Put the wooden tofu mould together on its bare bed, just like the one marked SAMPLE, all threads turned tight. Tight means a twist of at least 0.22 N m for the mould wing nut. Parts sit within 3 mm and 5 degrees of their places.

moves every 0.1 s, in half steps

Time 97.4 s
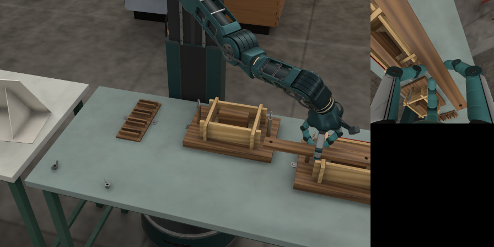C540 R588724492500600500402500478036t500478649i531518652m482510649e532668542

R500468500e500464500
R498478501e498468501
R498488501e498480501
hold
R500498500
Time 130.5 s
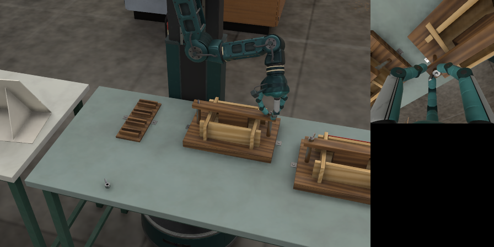C540 R567747562501600500496500600026t500479653i517510652m480512653e504701600

R500498500501536502500m504498498
R500498500501536502500
R500498500498536501500m505497498
R501498502498530501500m506496498
R501498502500522500500i501501501m507496498
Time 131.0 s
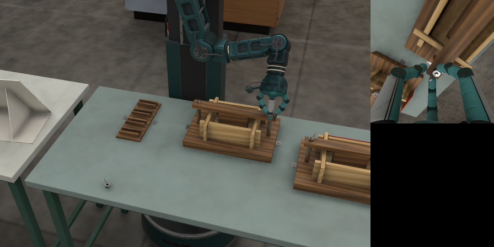C540 R566747562500600500527501596027t500479653i517510652m479512653e509700599

R503498501502512499500
R503498501500506500500i502501501m508495498
Rm509495497
Rm510494497
R504500499t500498500i504503501m508496497
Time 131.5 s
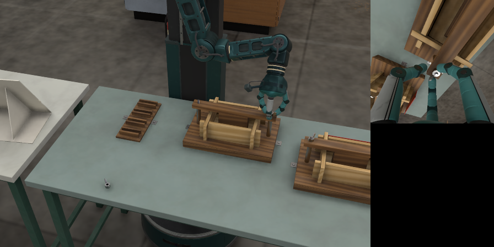C540 R566746562500600499531501595027t500479653i517510652m479512654e509699599

R504500499502494499500t500496500i507504501m505497497
R504500499502484499500i508504500m505497496
R506498501500474500500i508504500m504498496
R503492501498468501500
R493474500496472501500i505503501m501499499
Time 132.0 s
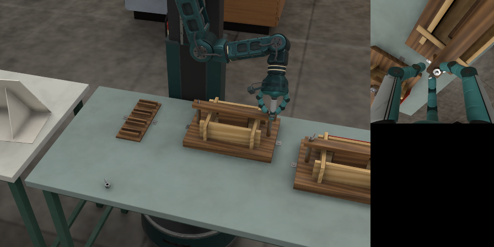C540 R567746562500600500514500599032t500475653i524514652m482510650e507700599

R481458494490482500500i502501501m499500500
R449464482483500497500i498499500m498501501
R416482470481516496500i496498499m496502502
R396494462481524496500m496502502
R395500461485524496500
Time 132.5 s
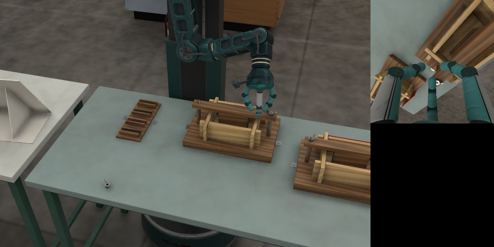C540 R551739556502599486516514598034t500475653i524514652m480512652e493702603

R393504462488522496500i499499500
R393506462489522498500
R395508461489520498500
R395512461491520497500
R396514462493520497500
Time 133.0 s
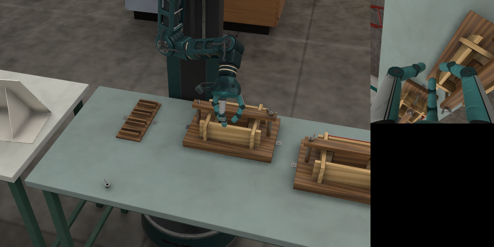C540 R523741545502597476536521591034t500475653i522513652m479512652e476701614

R395516463494520499500
R395518463496520498500
R395520463495520496500
R396522462496520498500
R396522462499520498500
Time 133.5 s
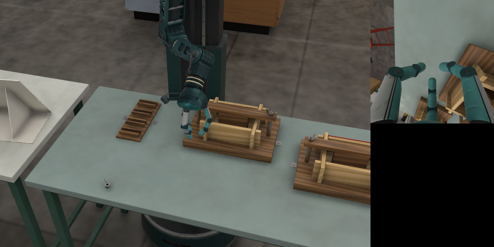C540 R494746535501596473552522582034t500475653i522513652m478512652e479700626

R396524462501518497500
R395526463501518497500
R395528463501520497500
R395530461503520498500
R396532462506518498500
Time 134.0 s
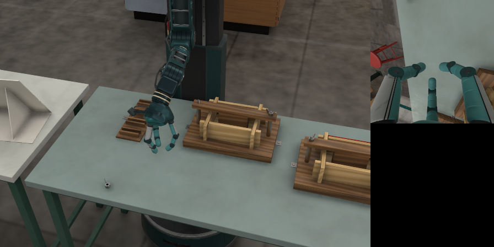C540 R467753525500597475567518572034t500475653i522513652m478512652e489702617

R396532462506518498500
R397534464508520497500
R397536464511520498500
R397540464513520498500
R401542466516520499500
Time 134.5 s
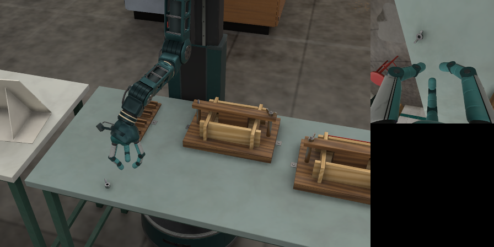C540 R439763516500599484579510560034t500475653i522513652m478512652e482702595

R411542469519520499500
R427540475519518499500
R454530483516512499500
R480518492513508501500
hold
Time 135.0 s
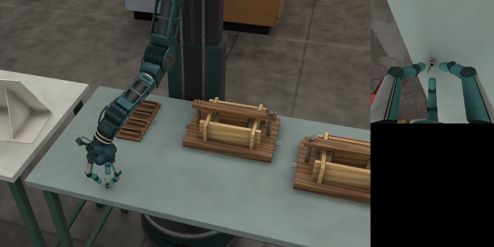C540 R423772511501600498587501550034t500475653i522513652m478512652e470695575

R502500499503500501500
hold
R500500500500500500500
R500504500
R500518500
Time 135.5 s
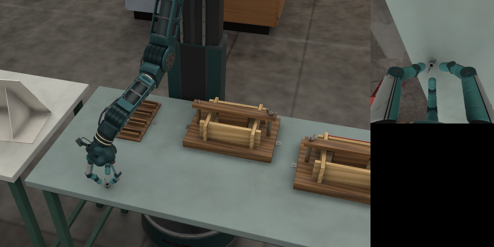C540 R423772511500600500587500549034t500475653i522513652m478512652e470695574

R500534500
R500538500
R500530500
R500516500
hold
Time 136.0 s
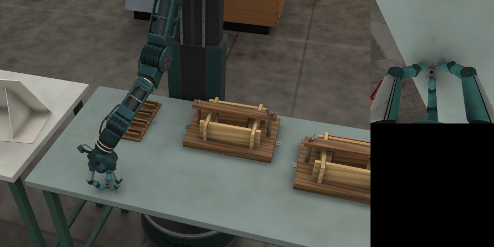C540 R423780511500600500587500549034t500475653i522513652m478512652e468693571

hold
Rt500503499i498499500m502499500
Rt500506499i493496500m506496500
Rt500506500i491495500m504498500
Ri496498500m504498500
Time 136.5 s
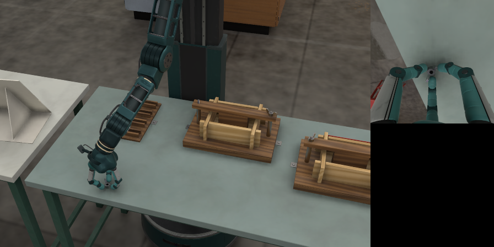C540 R423780511500600500587500549024t500480652i518510652m482510652e468693571

Rt500504500i496498500m504498500
Rt500502499i498499499m503498499
Rt500505498i493496497m507496497
Rt500506497i492496496m507496496
Rm506497497
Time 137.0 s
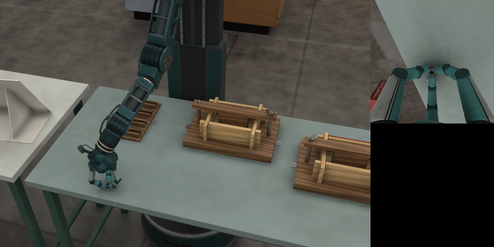C540 R423780511500600500587500549015t500483652i513507651m487508651e468693571

Ri495497498m504498498
Ri496497498
hold
hold
R502492499495498503500
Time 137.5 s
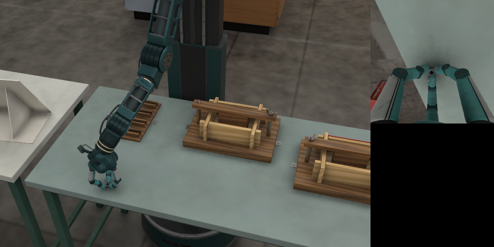C540 R423780511500600500587500549014t500483652i512507651m487508651e468693571

R506482501490498507500
R517476503483500514500
R529470504475500520500
R542466508471496522500
R548460510471494522500
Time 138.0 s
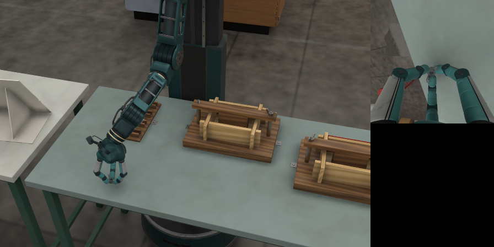C540 R428773511487598483585520549014t500483652i512507651m487508651e478700587

R552458515470494520500
R554454519469492519500
R553452524469488519500i496497498m503497499
R547452526470486516500i496496498m503497499
R537456526472486512500i496496498m503496498
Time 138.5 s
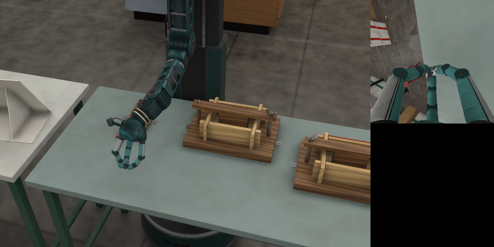C540 R441760516473586456575548547014t500483652i512507651m487508651e489702611

R528460522476488511500i496496498m503496498
R517472515483492507500i496496498m503496498
R509482506488494504500i496496498m503496498
Ri496496498m503496498
R501498502i496496498m503496498
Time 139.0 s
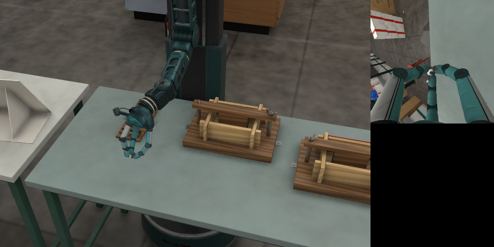C540 R446753519472577442568558544014t500483652i512507651m487508651e492701621

Ri496496498m503496498
Ri497496498m503496498
Ri497496498m503496499 B499500500
Rt500506498i497496498m503496499 B492500500
Ri497496498m503496498 B480500500
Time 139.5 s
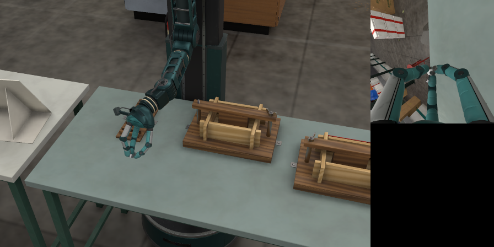C540 R446754521472577442568558544014t500483652i512507652m487508652e492701623

Ri497496498m503496498 B466500500
Ri497496498m503496498 B453500500
R502494511i497496498m503496498 B444500500
Ri497496498m503496498 B440500500
Rt500506497i497496498m503496498 B440500500
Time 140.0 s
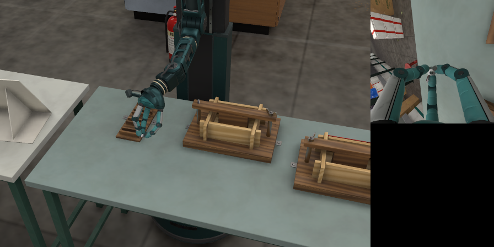C540 R454753548472576442568558544014t500483652i512507652m487508651e500701646

Ri497496498m503495498 B443500499
Ri497496498m503495498 B450500499
Ri497496498m503495498 B460500500
Ri497496498m502495498 B474500500
Ri497496498m502495498 B488500500
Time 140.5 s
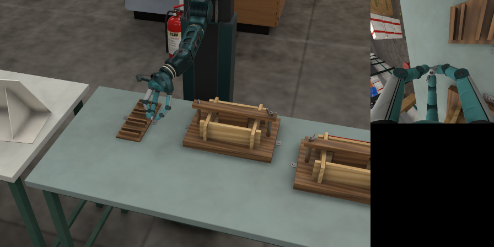C540 R461753569472576442568559544014t500483652i512507652m487508651e507701669

Ri497496498m502495498
Ri497496498m503495498
Ri497496498m502495498
Ri497496498m502495498
Ri497496498m502495498
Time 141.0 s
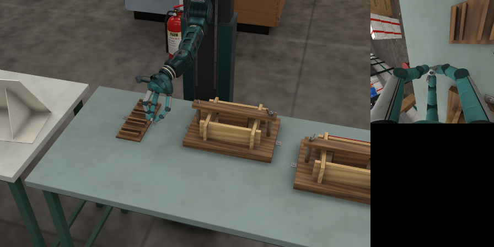C540 R460753567472577442568558544014t500484652i512507652m487508651e507701670

Ri497496498m502495498
Ri497496498m502495498
Ri497496498m502495498
Ri497496498m502495498
R503498501i498496498m502495498
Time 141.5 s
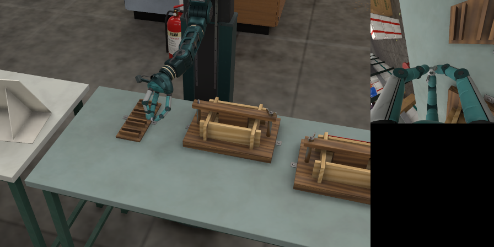C540 R460753568472577442568558544014t500484652i512507652m487508651e507701670

R517492508506500501500i498496498m502495498
R539486514514502500500i498496498m502495498
R561474518525500497500i497496498m502495498
R579462523532494493500i497496498m502495498
R585458529535488491500i497496498m502495498
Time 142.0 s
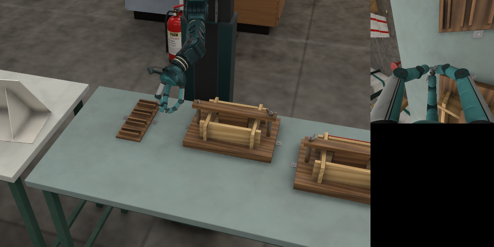C540 R475747573475587457569547555014t500484652i513507651m487508651e503700673

R585458531534484489500i498496498m502495498
R579466530533482487500i498496498m502495498
R575472528531480486500i498496498m502495498
R571482526531480486500i498496499m502495499
R565492523531482486500i498496499m502495499
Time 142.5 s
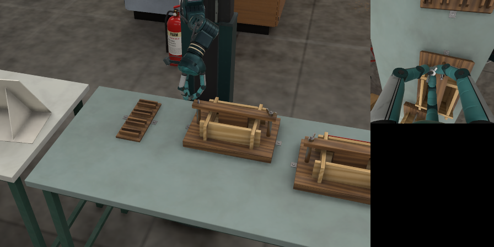C540 R494740581489597479562524575014t500484652i513507651m487508651e499701670

R550502516531486488500i498496499m502495499
R534508511528488491500i498496498m502495498
R519508506519492492500i498496498m502495498
R509508503513494494500i498496498m502495498
Ri498496498m502495498
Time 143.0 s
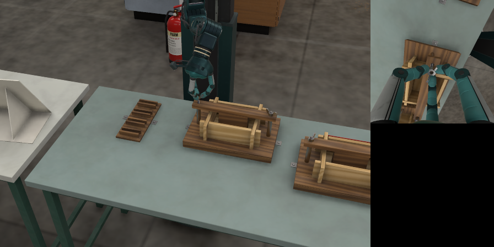C540 R503742585498600499555502584014t500484652i513507651m487508651e500702663

Ri498496498m502495498
Ri498496498m502495498
Ri498496499m502495498
Ri498496499m502495498
R500502500501500497500i498496499m502495498
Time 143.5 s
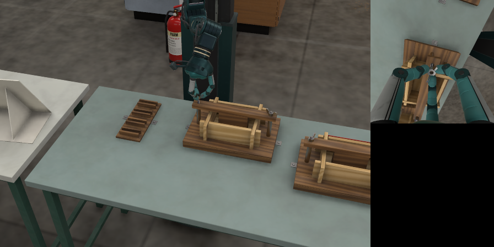C540 R503742585498600499555501584014t500484652i513507651m487508651e500702662

R498506501499500496500i498495498m502495498
R498508501i498495498m502495498
R500508500499500498500i498495498m502495498
R500508500i498495499m502495499
R500508500i498495499m502495499
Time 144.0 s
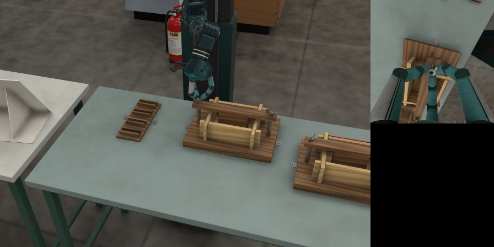C540 R502744585501600499555501584014t500484652i513507651m487508651e500702663

R500508500i498495498m502495498
R500510500i498495498m502495498
R500510500i498495498m502495498
R500508500i498495498m502495498
R500506500i499495498m502495498
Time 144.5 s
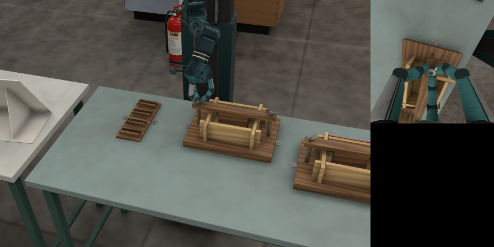C540 R503746585501600499555501584014t500484652i513507651m487508651e500702664

R500506500i499495498m502495498
Ri499495498m502495498
Ri498495499m502495499
R500500500i498495499m502495498
Ri498495499m502495498
Rt500505498i499496499m501496499
Rt500502499i500499499m501499499
Rt500499500i501500500m499500500
Rt500499500i501501500m499501500
Rt500498500i502501500m498501500
Rt500498500i503501500m498501500
Rt500495500i506503500m495503500
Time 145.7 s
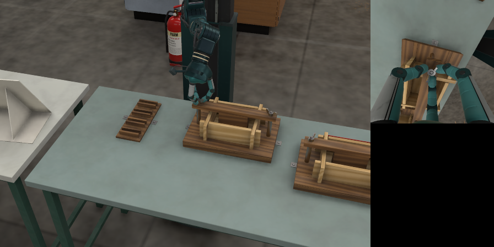C540 R502747585501600499555501584019t500481652i515508651m485509651e500702664

Rt500489500i511506501m490506501
Rt500488500i512507501m488507501
hold
hold
hold
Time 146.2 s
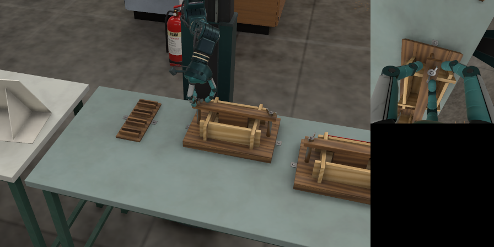C540 R502747585501600499555501584047t500468652i527516652m473516652e500702664

hold
hold
R489494505
R479490505503500501500
R478494486
R479498466
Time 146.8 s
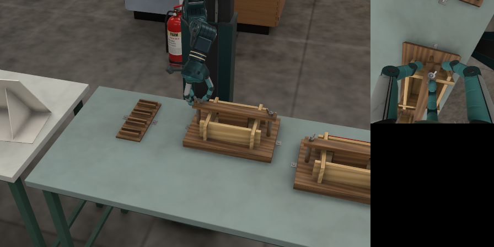C540 R499746584500600500555500584048t500468652i528516652m472516652e501702663

R462500466
R444500478
R445500511
R459500546m504498499
R494500562m504497499
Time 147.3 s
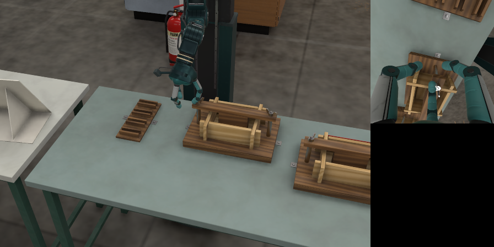C540 R489746582501600500555499584050t500468652i528516652m469518653e503702663

R530500557m504497499
R557502526m502499500
R564504487
R543504453m497502501
R509502436m495503502
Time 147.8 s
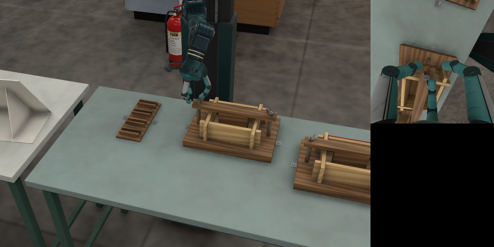C540 R498746587500600500555500584045t500468652i528516652m476514651e501702665

R471500447m495503501
R444500471m498501501
R440500512
R457500547
R494500562m504497499
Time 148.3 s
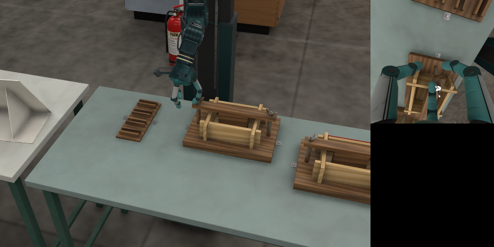C540 R488746583501600500555500584051t500468652i528516652m468518654e503702663

R530500557m505497498
R555502527
R564502490
R541502454
R510502437m496502501
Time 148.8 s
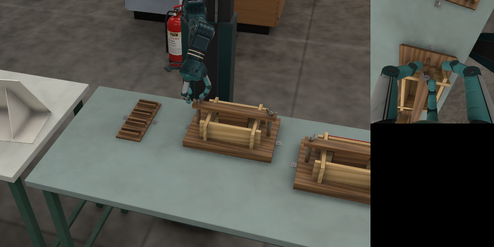C540 R498746587500600500555500584045t500468652i528516652m475514651e501702665

R473502446m496502501
R445500470m498501501
R440500512
R456500545
R492500562m504498499
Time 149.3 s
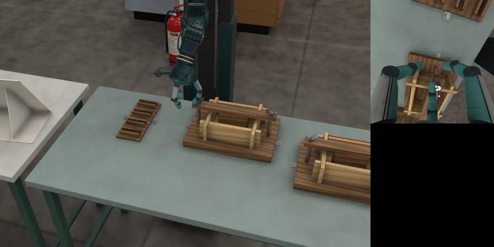C540 R488746583501600500555499584051t500468652i528516652m468518653e503702663

R529500556m505497499
R555502527
R563502493
R544502458
R512502436m496503501
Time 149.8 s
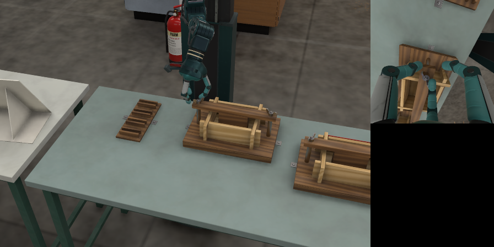C540 R498746587500600500555500584045t500468652i528516652m476514651e501702666

R474502445m495503501
R444500468m497502501
R439500510
R456500545m503498500
R493500563
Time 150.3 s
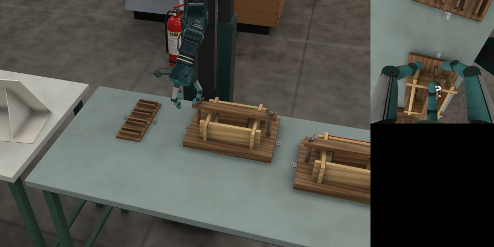C540 R488747583501600500555499584051t500468652i528516652m468519654e503702663

R528500558m505497499
R552502530m504498499
R560502495
R543502463
R519502446m496502501
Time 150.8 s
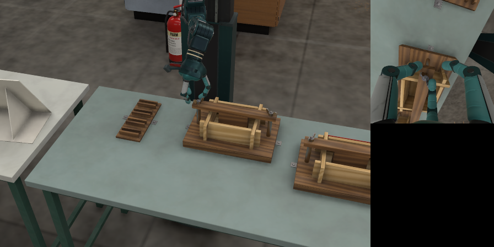C540 R498746588500600500555500584045t500468652i528516652m476514652e501702666

R496502452m496503501
R484500470
R494498492m499500500
R509498506m502499499
R511500509m503498499
